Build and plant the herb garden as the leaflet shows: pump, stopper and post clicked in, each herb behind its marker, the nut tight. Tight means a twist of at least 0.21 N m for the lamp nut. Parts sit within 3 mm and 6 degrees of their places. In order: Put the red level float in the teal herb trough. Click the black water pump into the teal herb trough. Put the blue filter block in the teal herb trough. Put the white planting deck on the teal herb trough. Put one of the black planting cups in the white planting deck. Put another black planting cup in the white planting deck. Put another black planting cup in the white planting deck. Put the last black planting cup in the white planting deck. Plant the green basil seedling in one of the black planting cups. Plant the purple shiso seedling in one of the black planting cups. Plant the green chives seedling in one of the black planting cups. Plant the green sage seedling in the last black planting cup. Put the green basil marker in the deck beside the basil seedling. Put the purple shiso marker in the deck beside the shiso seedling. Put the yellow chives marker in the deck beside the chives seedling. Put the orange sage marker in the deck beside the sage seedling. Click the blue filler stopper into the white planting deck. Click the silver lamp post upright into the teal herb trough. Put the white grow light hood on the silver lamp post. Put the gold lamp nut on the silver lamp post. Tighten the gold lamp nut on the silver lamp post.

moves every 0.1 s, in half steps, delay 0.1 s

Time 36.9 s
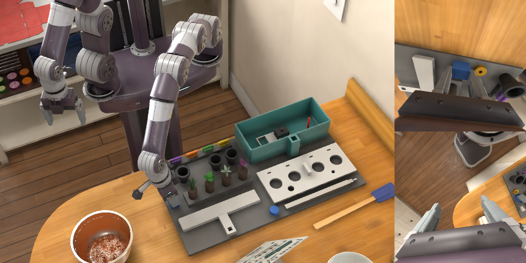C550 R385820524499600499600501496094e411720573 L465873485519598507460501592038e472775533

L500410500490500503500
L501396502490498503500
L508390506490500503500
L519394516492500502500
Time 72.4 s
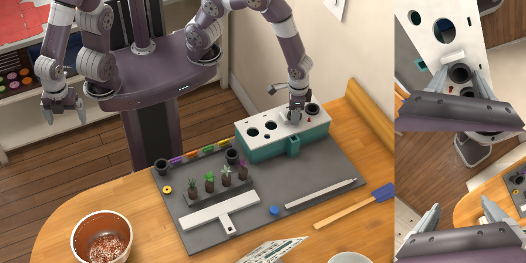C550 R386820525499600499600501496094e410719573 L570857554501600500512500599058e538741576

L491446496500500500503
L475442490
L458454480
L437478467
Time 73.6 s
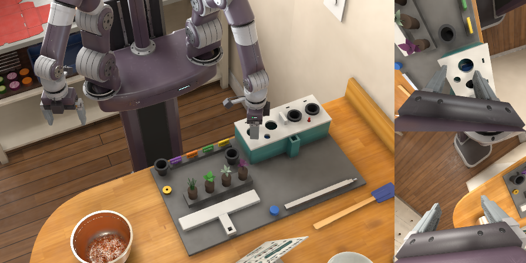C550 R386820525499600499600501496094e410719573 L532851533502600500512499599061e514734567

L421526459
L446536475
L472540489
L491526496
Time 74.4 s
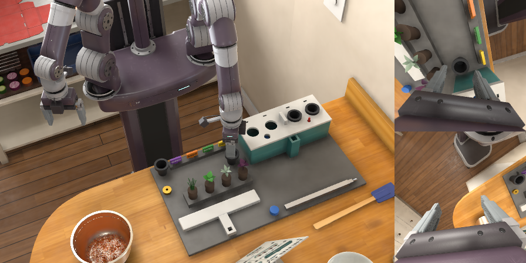C550 R386820525499600499600501496094e410719573 L515860525501600500513500599061e507740556

Re500502500 L502542501e512526466
L502544501
L502534501
L501522502498498501500
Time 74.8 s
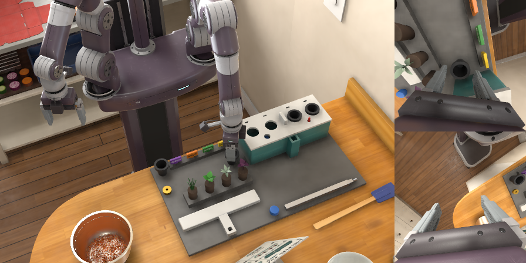C550 R385820525499600499600501496094e411719573 L515867525501600500513500599061e508745551

L499510502
hold
hold
L501498502500500500460
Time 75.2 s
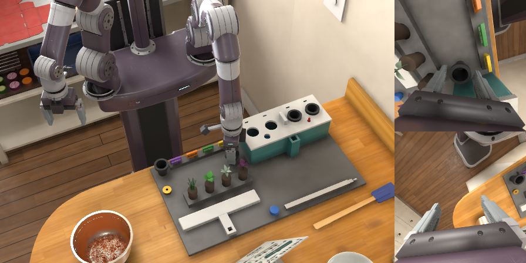C550 R386820525499600499600501496094e411719573 L515870525501600499512501599061e509747549

L501498502500500500460
L501498502500500500460
L501498502500500500490
L501494502500500500490
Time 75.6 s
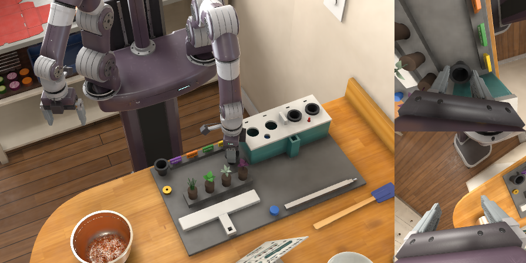C550 R386820525499600499600501496094e411719573 L515870525501600499512500599048e509747549

L500468500500500500490
L501438502
L502410506
L508396508
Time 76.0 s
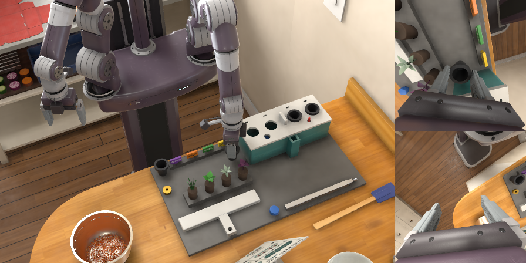C550 R386820524499600499600501496094e411719573 L515861525501600499512501599048e508742553

L525398518
L547412531
L572440545
L589468555
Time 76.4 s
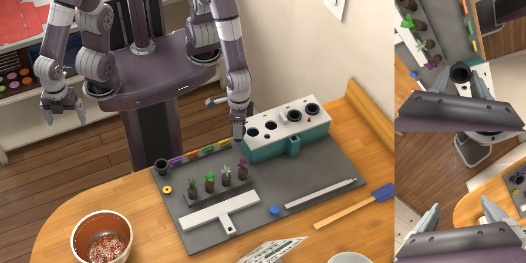C550 R385820525499600499600501496094e410719573 L522841529500600498512502599048e507729569

L596490557502500499500
L596504559
L584512552
L567514542
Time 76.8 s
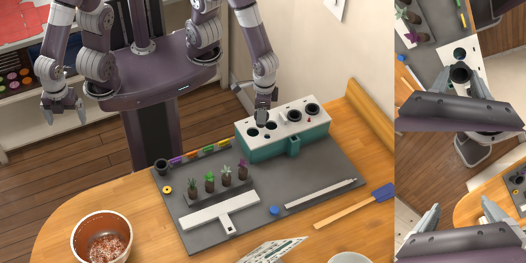C550 R386820525499600499600501496094e411719573 L542839541499600499512502599048e515728577

L540522527
L516526512
L503518503
hold
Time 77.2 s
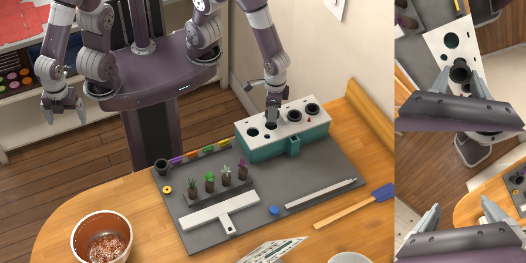C550 R386820525499600499600501496094e411719573 L550844545500600499512500599048e521730576

L498500501
hold
L499502502
L498518501
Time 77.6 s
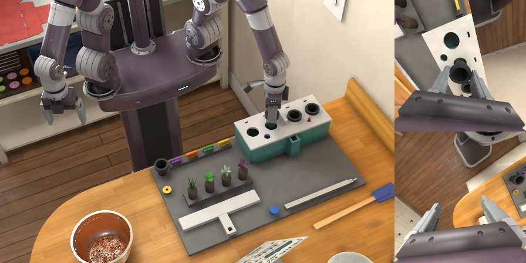C550 R386820525499600499600501496094e411719573 L550845545501600499512501599048e521731576

L498536501501500498500
L500548500
L500548500
L500534500
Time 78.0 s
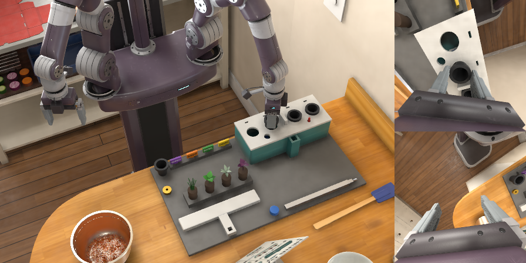C550 R386820525499600499600501496094e411719573 L549853545501600500512499599048e524734572

L500518500
L499506502
hold
hold
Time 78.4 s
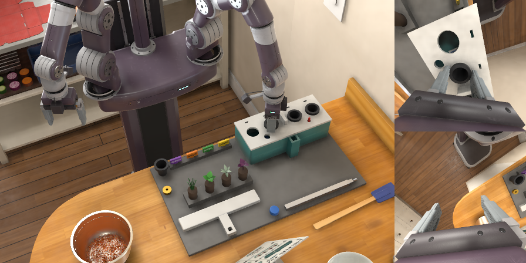C550 R386820525499600499600501496094e411719573 L550857545502600500512500599048e527737569

hold
L498500501500500500510
hold
hold
hold
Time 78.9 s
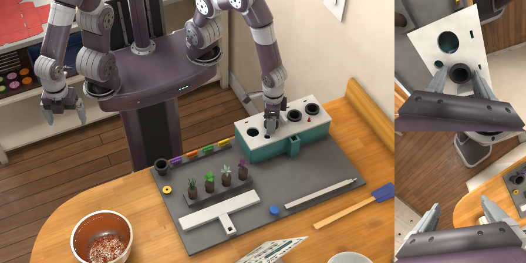C550 R386820525499600499600501496094e411719573 L549857545502600500512500599058e527737569

L498494501
L491478498
L476462494500500500503
L446468485
L421486475
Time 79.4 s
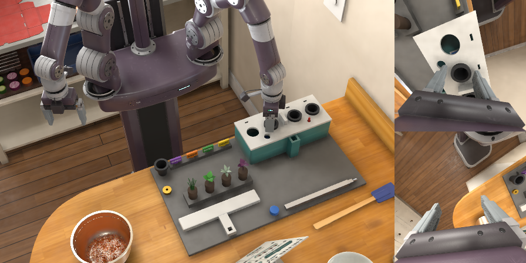C550 R386820525499600499600501496094e411719573 L547853544502600500512500599061e523734571

L403500468
L396506465
L394508466
L394506468499502504500
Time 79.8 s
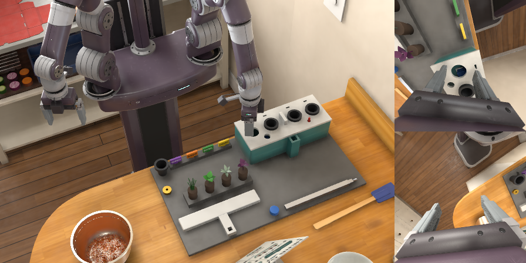C550 R386820525499600499600501496094e411719573 L528852538503600500512499599061e512733568

L392506468
L392508466
L392508466
L394508466
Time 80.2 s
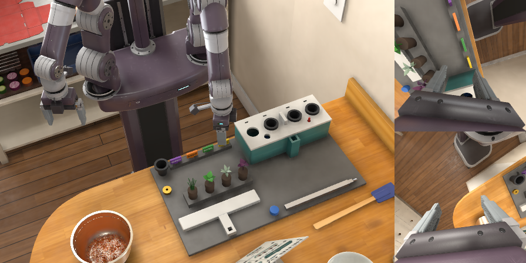C550 R386820525499600499600501496094e411719573 L505853531502600501513499599061e500734563

L394508466
L392508466
L392506466
L394506466
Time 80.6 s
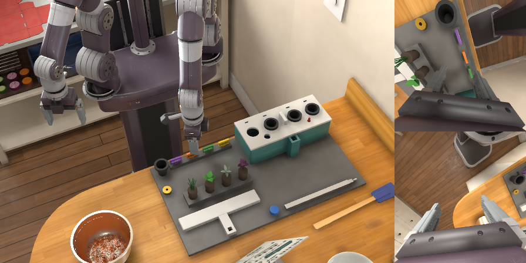C550 R385820525499600499600501496094e411719573 L482855524502600501513499599061e487737558

L396508467
L405512469
L432518479
L462520489
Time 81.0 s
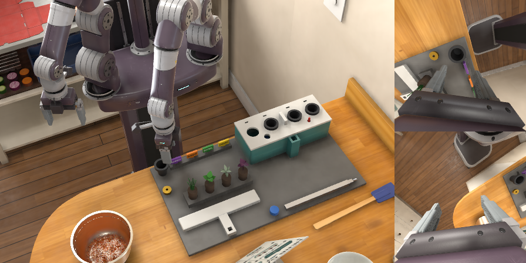C550 R385820525499600499600501496094e411719573 L460857517502600501513499599061e475742554

L484514496
hold
hold
hold
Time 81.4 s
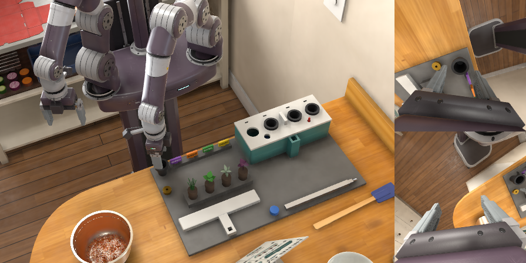C550 R385820525499600499600501496094e411719573 L455860516501600500513499599061e472745552

hold
hold
hold
L505498503
hold
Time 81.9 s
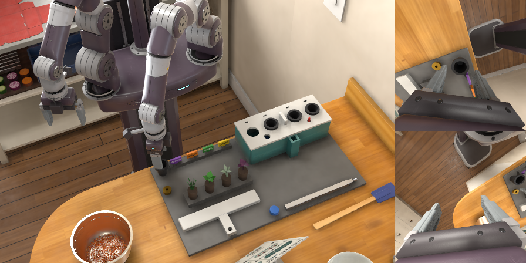C550 R385820525499600499600501496094e411719573 L455860516501600500513500599061e472745552

hold
hold
L500522500
L500542500
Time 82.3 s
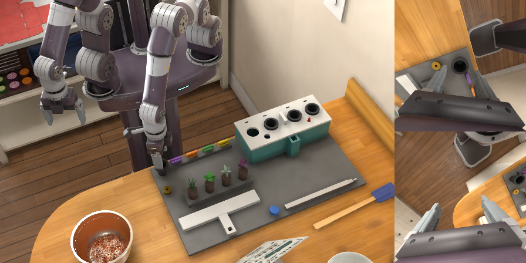C550 R385820525499600499600501496094e411719573 L455860516501600500513500599061e472745552

L501544502
L501534502498498501500
L501520502
L502508501
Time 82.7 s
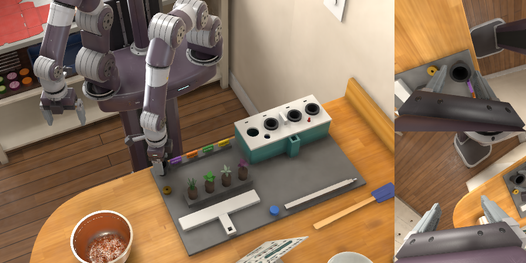C550 R385820524499600499600501496094e411719573 L455869516501600500512500599061e470751548

L502502501
hold
hold
L501498502500500500460
L501498502500500500460
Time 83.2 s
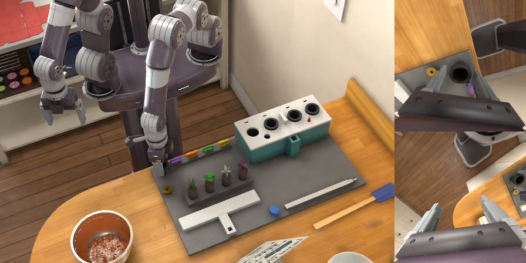C550 R385820525499600499600501496094e411719573 L455870516501600500512500599061e470752548

L501500502501500502460
L502500501501500502490
L505484503500500500490
L505456505500500500490
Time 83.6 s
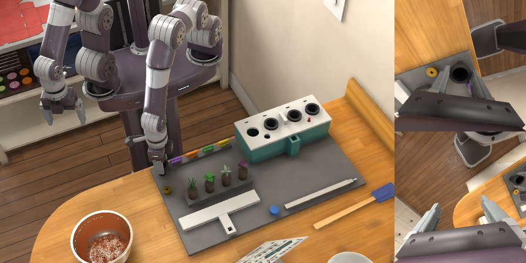C550 R385820525499600499600501496094e411719573 L455870516500600500512500599048e470752547

L516430506
L534416512
L557420518
L579436525
